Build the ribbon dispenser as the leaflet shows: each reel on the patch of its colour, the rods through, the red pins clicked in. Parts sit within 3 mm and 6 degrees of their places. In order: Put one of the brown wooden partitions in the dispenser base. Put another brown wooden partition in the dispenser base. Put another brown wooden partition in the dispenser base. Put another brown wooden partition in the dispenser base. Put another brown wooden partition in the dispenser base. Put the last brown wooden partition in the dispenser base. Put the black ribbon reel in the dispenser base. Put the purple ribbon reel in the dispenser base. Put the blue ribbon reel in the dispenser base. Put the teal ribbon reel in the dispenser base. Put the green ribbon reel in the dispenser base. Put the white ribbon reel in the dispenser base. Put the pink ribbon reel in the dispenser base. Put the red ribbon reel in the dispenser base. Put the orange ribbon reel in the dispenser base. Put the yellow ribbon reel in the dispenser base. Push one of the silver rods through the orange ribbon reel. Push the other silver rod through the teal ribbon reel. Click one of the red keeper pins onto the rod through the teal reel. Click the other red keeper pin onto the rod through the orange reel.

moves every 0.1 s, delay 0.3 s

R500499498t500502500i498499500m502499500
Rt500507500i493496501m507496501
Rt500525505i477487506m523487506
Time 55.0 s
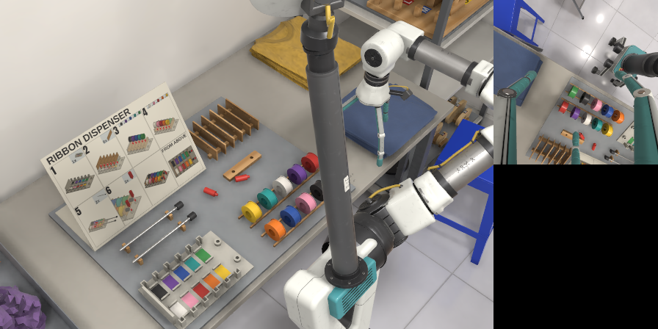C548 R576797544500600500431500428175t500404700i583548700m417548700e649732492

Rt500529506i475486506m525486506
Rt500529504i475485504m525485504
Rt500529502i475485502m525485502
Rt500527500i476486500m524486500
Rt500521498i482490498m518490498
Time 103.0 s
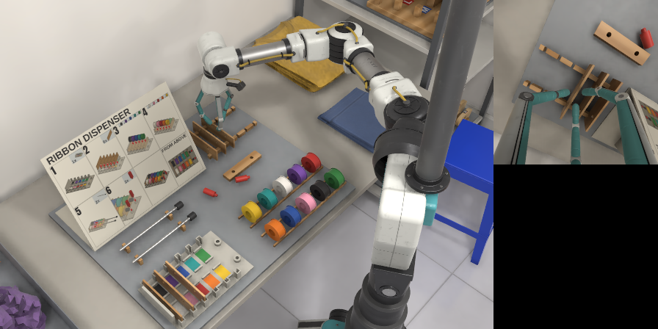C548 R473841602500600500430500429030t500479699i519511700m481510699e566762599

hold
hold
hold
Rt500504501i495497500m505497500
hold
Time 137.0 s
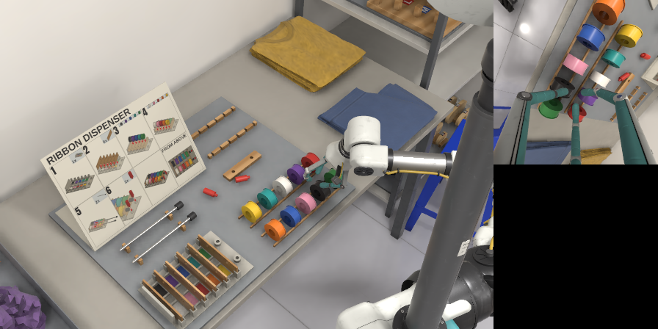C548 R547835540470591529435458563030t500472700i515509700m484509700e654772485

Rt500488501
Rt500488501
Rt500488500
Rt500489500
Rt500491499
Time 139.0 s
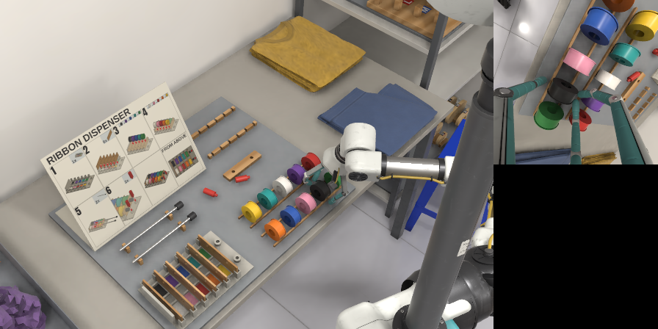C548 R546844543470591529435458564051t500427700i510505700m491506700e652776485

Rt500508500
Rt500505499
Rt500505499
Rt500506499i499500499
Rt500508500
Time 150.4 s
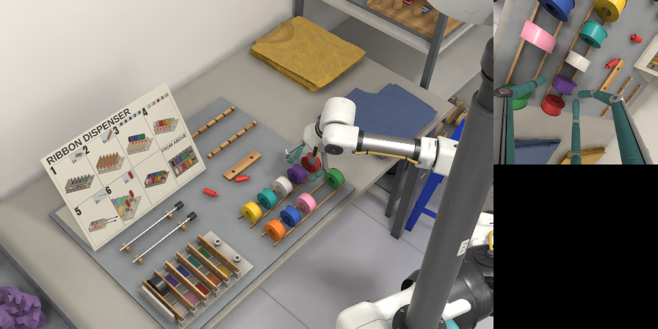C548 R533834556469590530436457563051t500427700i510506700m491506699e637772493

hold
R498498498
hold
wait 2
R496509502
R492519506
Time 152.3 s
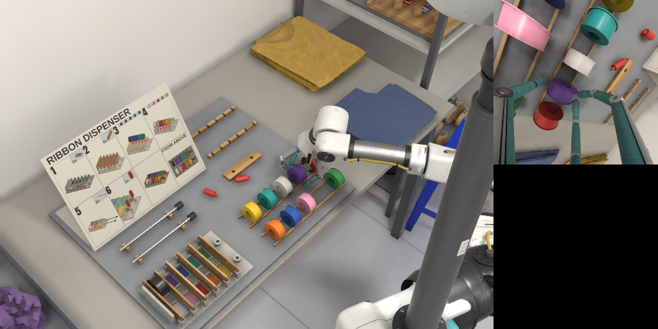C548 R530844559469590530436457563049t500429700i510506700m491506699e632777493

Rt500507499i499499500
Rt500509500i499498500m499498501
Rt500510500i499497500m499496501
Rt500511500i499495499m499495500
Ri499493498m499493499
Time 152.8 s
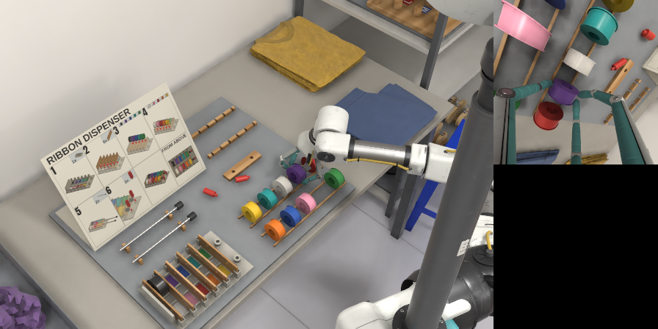C548 R530844559469590530436457564043t500440699i510507700m491507699e632777493

Rt500509501i499492498m500492499
Ri499491498m501491498
hold
hold
R500484498
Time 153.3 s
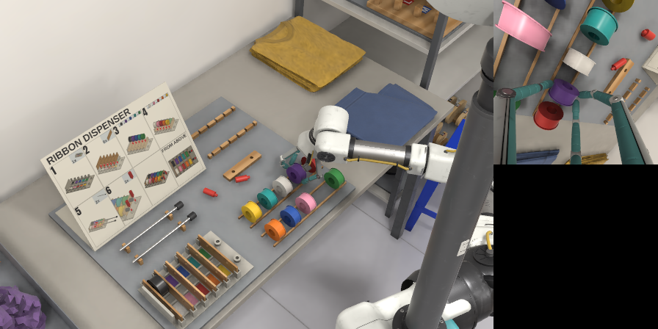C548 R530844559469590530436457564042t500441699i509506699m490506700e632777493

R499469497
R494453493e500480506
R486450485e496479507
R473461472501500500500e488485507
R462477460
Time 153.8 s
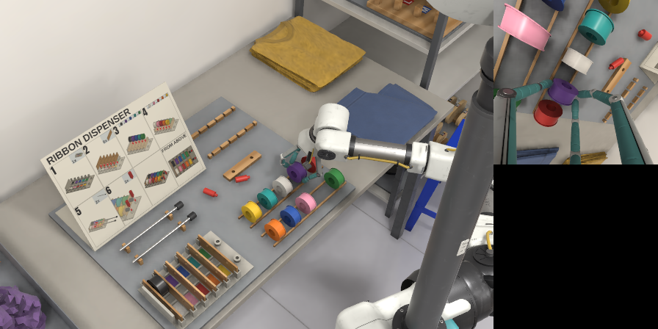C548 R530840559469590530436457564042t500439700i509505699m490504700e633775493

R454491453
R451496451501500501500
R451498450
R452498449e466507502
R452498449e463506502
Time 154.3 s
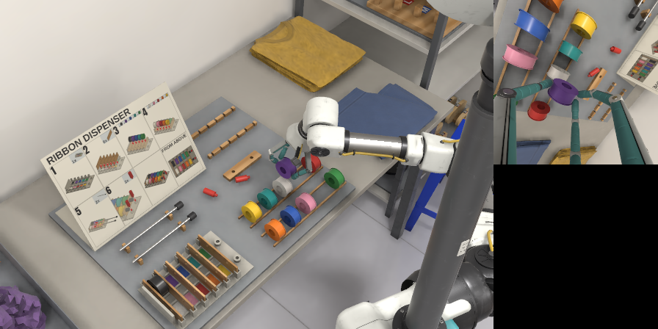C548 R519826548469590531436456563042t500439700i509505699m490504700e627771496

R451499450501500501500e460505501
R451499450
R451498450
R452498450
R452499450500500501500
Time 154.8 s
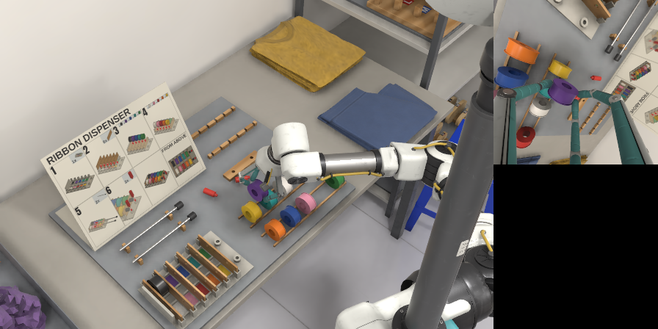C548 R498826527468589532436455563042t500439700i509505699m490504700e611774497

R452499451501500501500e451504490
R451498450e450502488
R452498450501500501500e448501485
R451498449e448501482
R452498450501500501500e449501479
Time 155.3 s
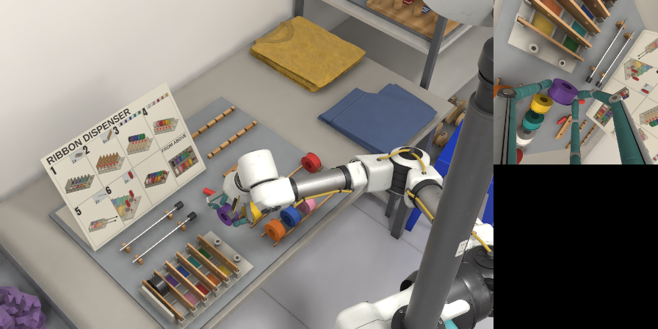C548 R477826506467589532437454563042t500439700i509505699m490504700e590776494

R452499450e449499477
R452499450501500501500
R454500452501500501500
R463507462
R475514473
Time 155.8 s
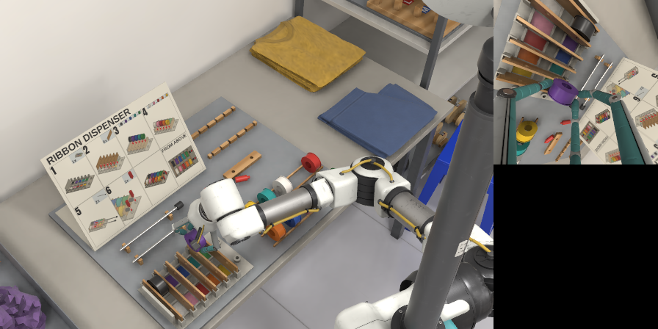C548 R457825485467588533437453562042t500439700i509505699m490504700e568776486

R487514486
hold
hold
hold
hold
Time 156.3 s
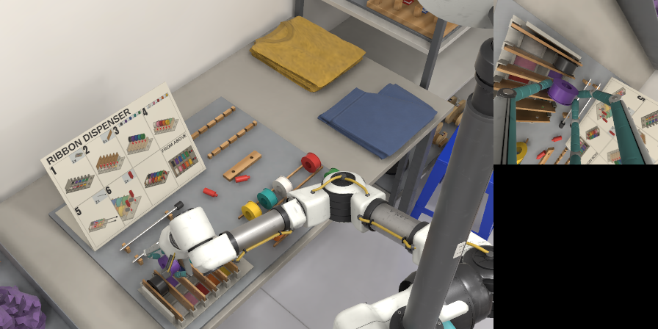C548 R443829471466588534438452562042t500439700i509505699m490504700e553778476

hold
hold
R501499500
hold
hold
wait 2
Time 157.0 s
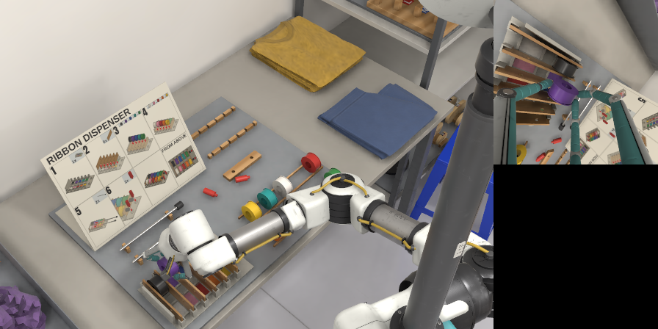C548 R442830471466588534438452562042t500439700i509505699m490504700e553778476

R499502499t500502500i500501500m500501500
R499507499
R499518499
R499526499t500502500i500498500m500499500e502511497
R500529499e503512497
R500526499i500499500e502510497
R500516499
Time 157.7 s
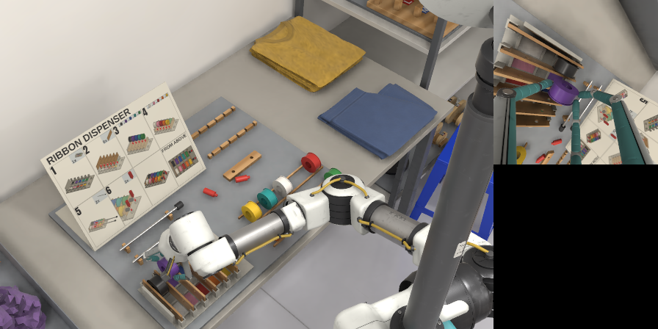C548 R442832471466588534438452562044t500439700i509507699m490506700e553780475

R500508498
hold
R500500499
hold
hold
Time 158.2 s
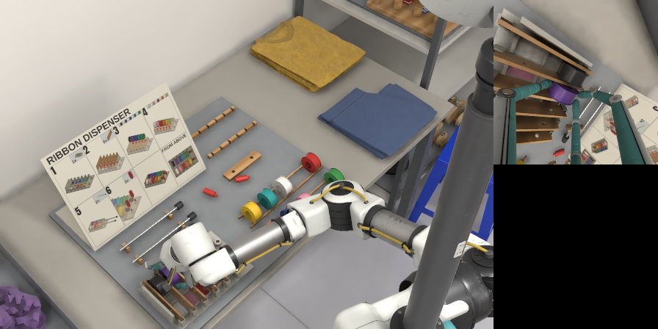C548 R442842471466588534438452562044t500439700i509506700m490506700e554783474

Rt500494500i500498500m501498500
Ri500497500m501498499
Rt500494500
Rt500495500i500500499
Rt500496500i500501500m499501500
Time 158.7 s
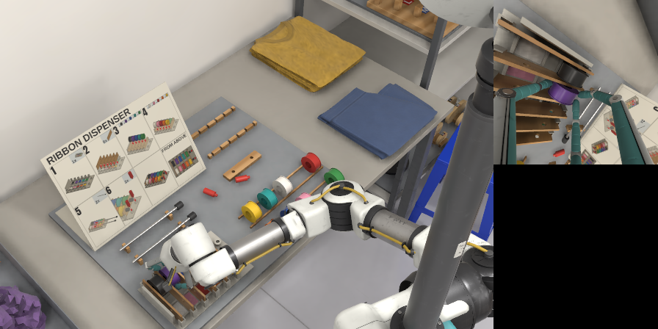C548 R442842471466588534438452562044t500437700i510506700m490506700e554783474

Rt500496500
Rt500497500
hold
hold
hold
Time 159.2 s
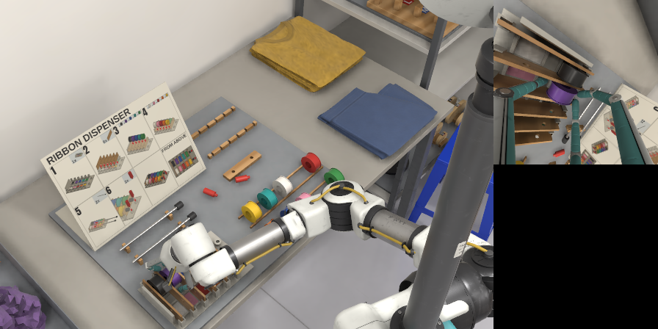C548 R442842471466588534438452562050t500427700i510505700m490505699e554784474

R499497500
R499494500
R502483497
R506472493
R507461492
R508459495
R515469504e510486513
R528484514e524493519
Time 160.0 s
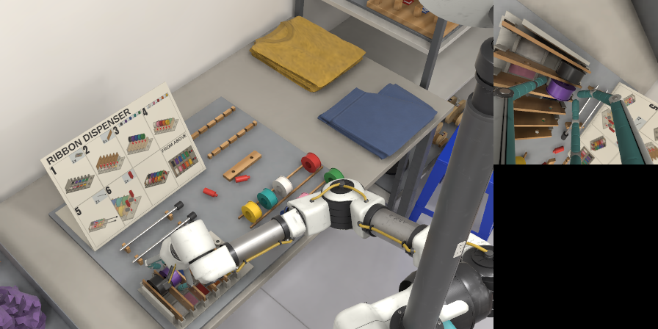C548 R442838470466588534438452562051t500427700i510505700m490505699e554782475

R543494525500500499500e541500526
R554498532499500499500e552505528
R560500535e559504528
R562500536499500499500e563503526
R562500535499500498500e564501522
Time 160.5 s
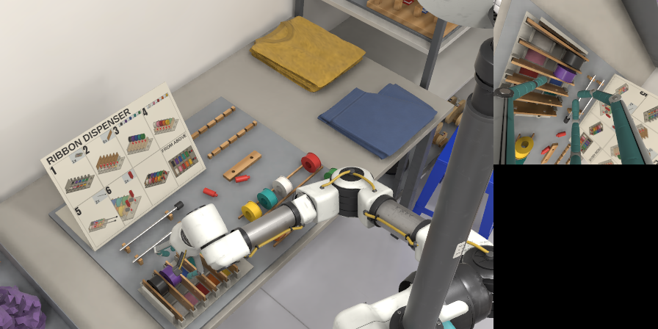C548 R451827473466588534438452562051t500427700i510505700m490505699e560778481

R562499535e564500518
R561499535499500498500e565498515
R561499535499500498500e566497511
R560500535498500498500e566496507
R560500535e567494503
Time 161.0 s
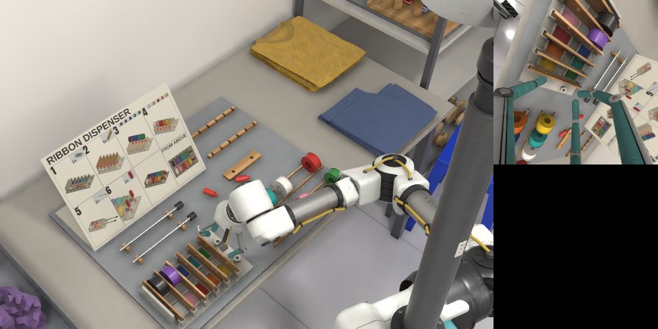C548 R477827489467588533437453562051t500427700i510505700m490505699e587779492

R561500535
R561500535499500498500
R561500535
R557503534
R543514525
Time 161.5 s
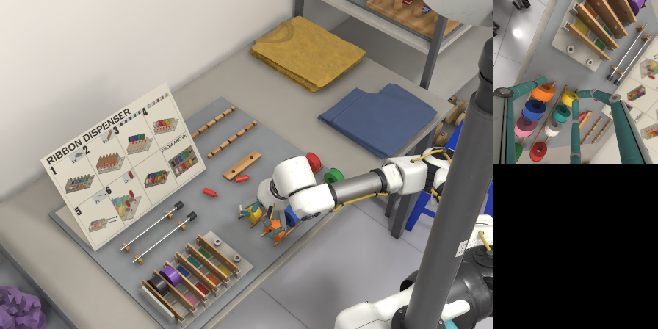C548 R503827504468590531436456563051t500427700i510505700m490505699e615777495

R526523515
R511521505e513504495
R503511501500501499500e506502498
Re502498500
hold
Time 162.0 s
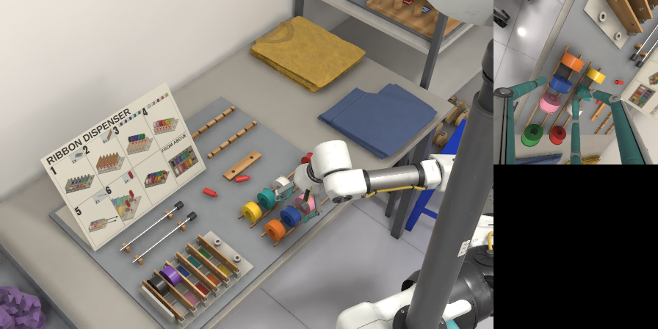C548 R525831517469590530436457563051t500427700i510505700m490505699e638777491

hold
hold
hold
hold
R499499498
hold
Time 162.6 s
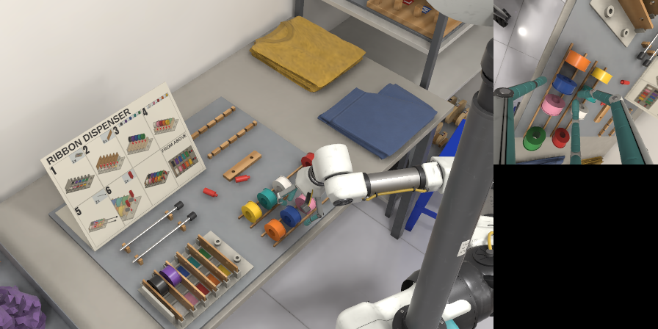C548 R526834518470591530436458564051t500427700i510505700m490505699e638777491

hold
R496510502
R493520505
R491526506
R492524506
R495515503
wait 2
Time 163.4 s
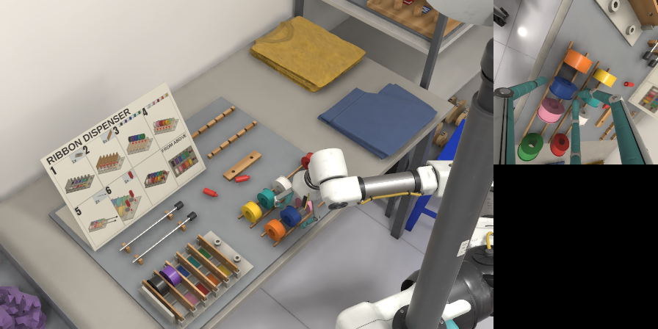C548 R524841519470591530436458564051t500427700i510505700m490505699e636779491

hold
Rt500508500
Rt500509501
Rt500509500
Rt500507500
Rt500505499
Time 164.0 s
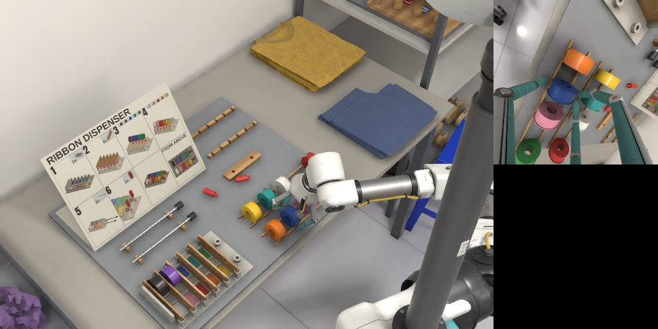C548 R523844520470591530436458564047t500432700i510505700m490505699e635782490

Rt500506500
Rt500507500m501499501
Rt500508499i500499499m501498501
Ri500498499m502497501
Rt500508500i499496499m502495500
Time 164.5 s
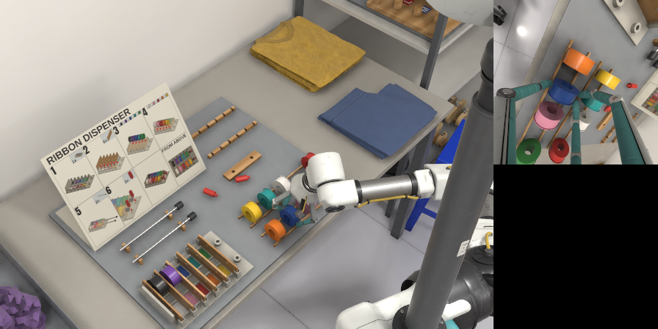C548 R523844520470591530436458564043t500439700i510506700m490506699e635782490

Rt500509501i499494499m501493498
hold
hold
hold
R500486498
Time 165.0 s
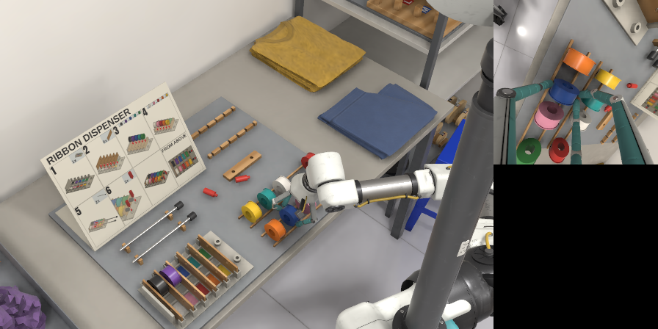C548 R523844520470591530436458564042t500441700i510506700m491506700e635782490

R499471498
R493455495501500501500
R485449490e489479510
R470460481e474485512
R456475474501499501500e459494511
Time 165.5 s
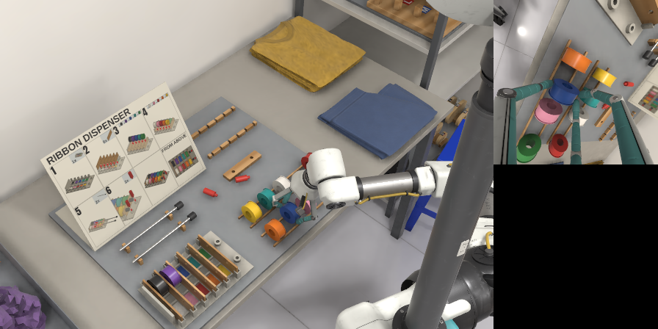C548 R523839520470590530436457564042t500440700i510506700m491506700e635780491

R446491468e449503509
R443496466501500501500e445507505
R443498465e442507502
R443498465501500501500e442506499
R443498465501500501500e442504497
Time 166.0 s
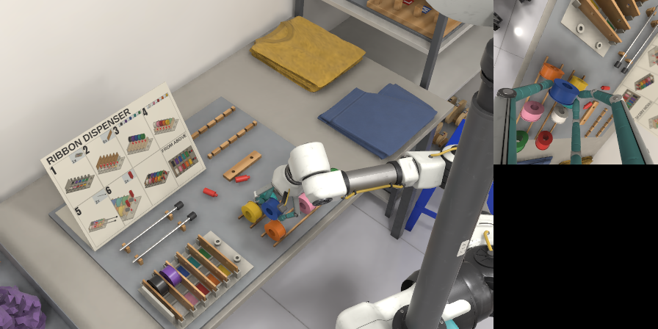C548 R508826511468590531436456563042t500441700i510506700m491506700e623776495

R443498466502500502500e442503494
R443498466e442502490
R443498466e442501487
R443498466501500501500e442500484
R443499465501500501500e443499481
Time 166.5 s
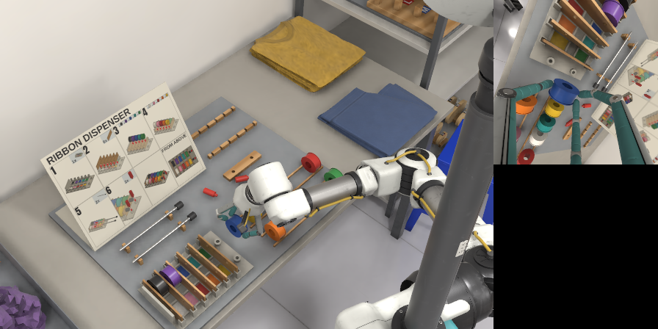C548 R484826497467589532437454563042t500441700i510506700m491506700e597778495

R443499465501500502500e444498478
R445499466
R457507473
R471514482501499501500
R486514491
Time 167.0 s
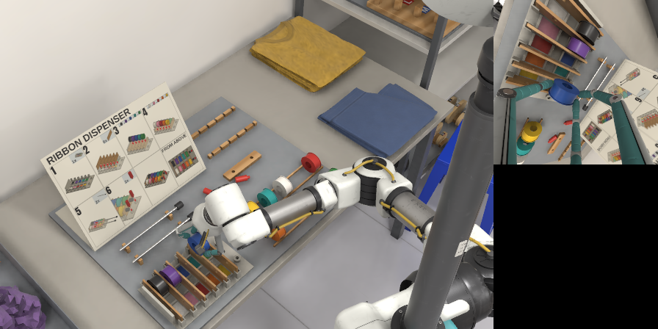C548 R459826483466588534438453562042t500441700i510506700m491506700e571777487

hold
hold
hold
R499503499t500501500i499499500m500499500
R498509499
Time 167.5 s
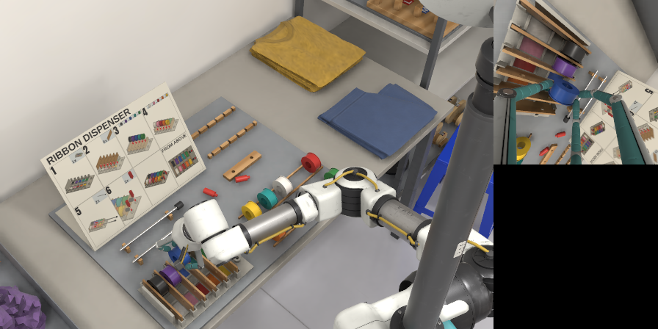C548 R449830477465587534438451561042t500441700i510506700m491506700e560779481

R498519498
R499527498i500499500m500499499
R500529498t500503500
R500526499e502511497
R500517499
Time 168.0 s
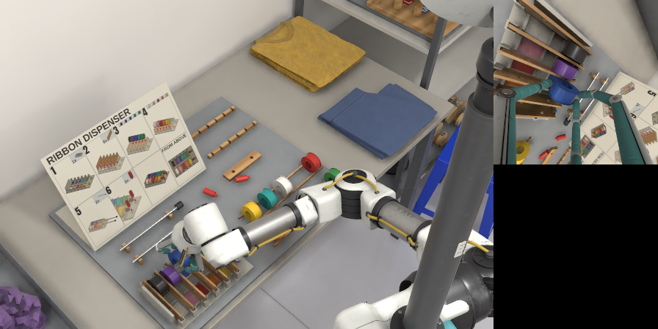C548 R449834477465587534438451561043t500439700i510507700m490507700e560780480

hold
hold
R500500499
Rt500502500
hold
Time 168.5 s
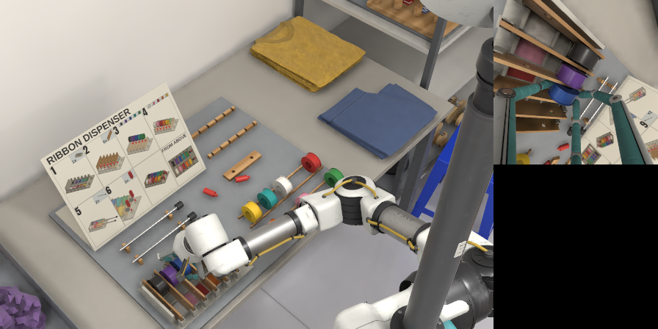C548 R449842477465587534438451561043t500440700i510507700m490507700e561785479

Rt500494500i500497499m501497500
Ri500496499m501496500
Rt500494500i500496499m501496500
Rt500494500m500498500
Ri499499500m500500499
Rt500496500i499500501m499502500
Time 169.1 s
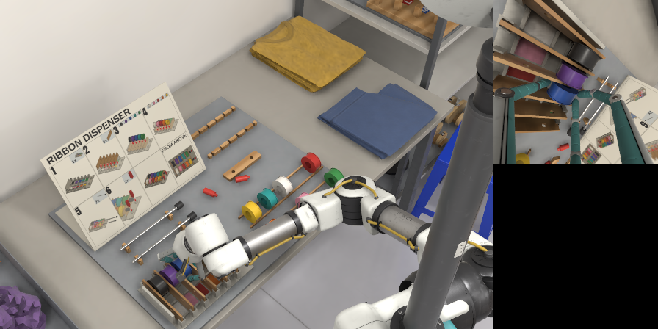C548 R449842477465587534438451561045t500434700i509505699m491504700e561785479

Rt500497500i499501501m499503500
Ri500502501
Rt500496500i501502500m500501500
Rt500495499i501501500m500499500
Rt500494499i501499499
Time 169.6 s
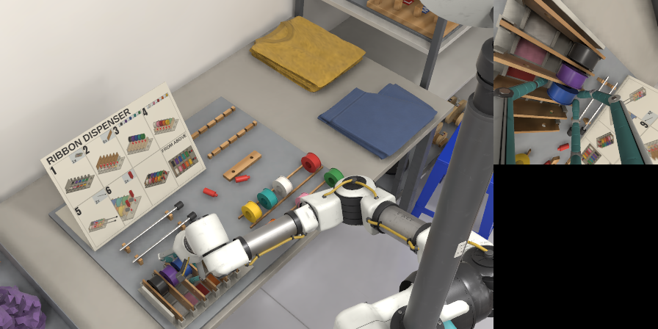C548 R449842477465587534438451561050t500428700i509505700m490506700e561785479

hold
hold
hold
R499498500
R499495500
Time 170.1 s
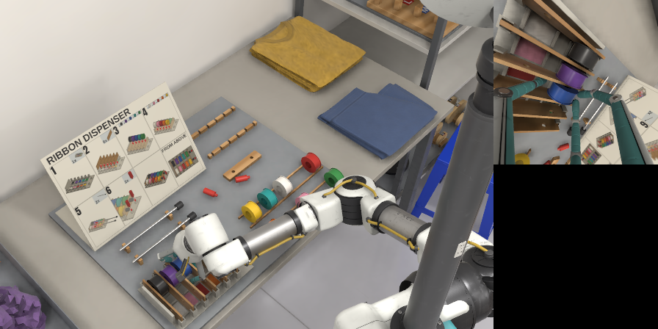C548 R449842477465587534438451561051t500426699i510505699m490506700e561785479

R502484497
R506472493t500501500
R507461492t500503500
R507458495e499481507
R513469507e508484511
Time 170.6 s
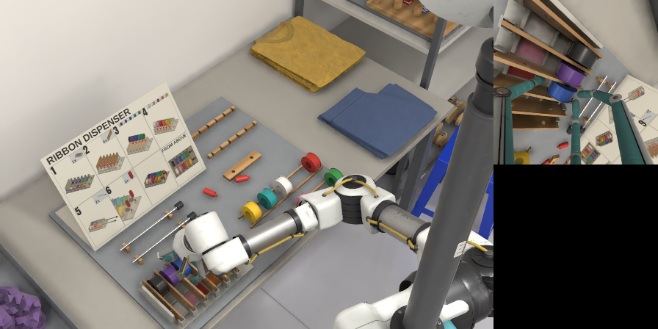C548 R449840477465587534438451561054t500423699i510505699m490506700e561784479

R522483520500501499500e521490516
R535495534499501498500
R544498543
R549499548498500499500
R551500549e557498520
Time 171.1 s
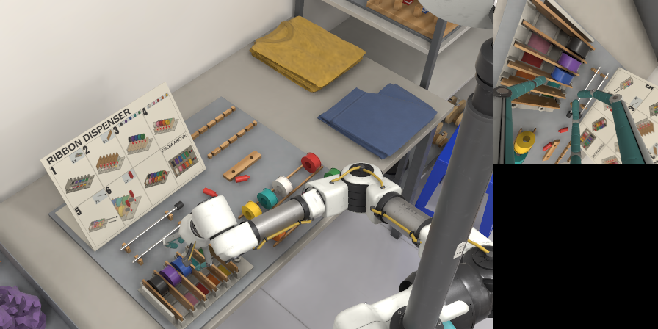C548 R455827480466587534438451561052t500425699i510505699m490506700e564778484

R551499549499500499500
R551499548499500498500
R550499548499500498500
R550499549499500498500e552493508
R550500549499500498500e551492506
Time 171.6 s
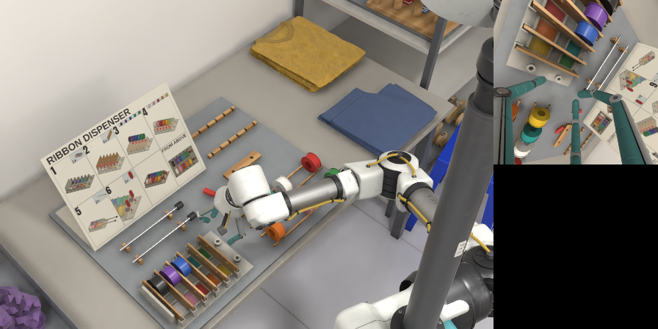C548 R476827500467589532437454563052t500425699i510505699m490506700e586778493

R550499549e550491504
R550501548499500498500e547493501
R547504546e543494499
R536513534499500499500
R522522521
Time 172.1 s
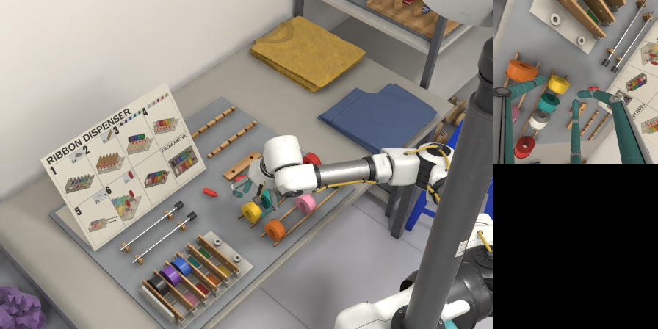C548 R498828522469590531436456563052t500425699i510505699m490506700e609775496

R509520508
R502511502
hold
hold
hold
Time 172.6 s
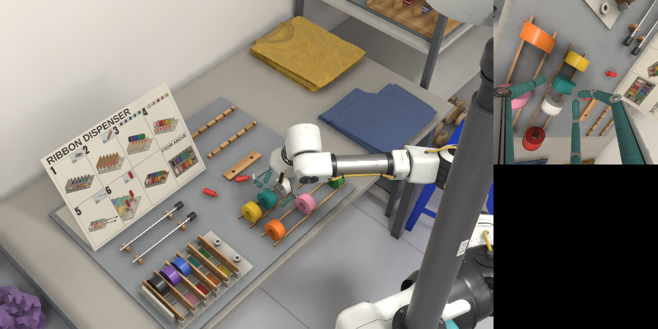C548 R510834533470591529436458564052t500425699i510505699m490506700e621776495

R496510502
R493520505
R492526506
R493524505
R496516502
hold
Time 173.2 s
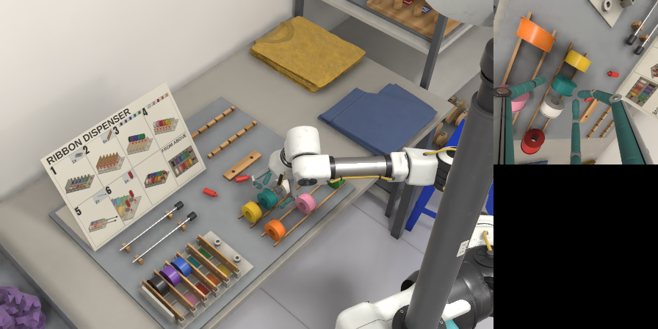C548 R509837534470591530436458564052t500425699i510505699m490506700e620777495

hold
hold
hold
Rt500512501
hold
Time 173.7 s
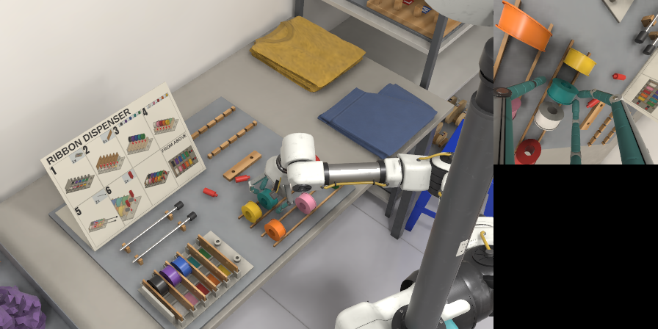C548 R507844536470591530436458564052t500425699i510505699m490506700e618781494

Rt500511501
Rt500506500
Rt500507499
Rt500507500i499499501m501499500
Rt500508500m501497500
Rt500509500i498496500m502495499
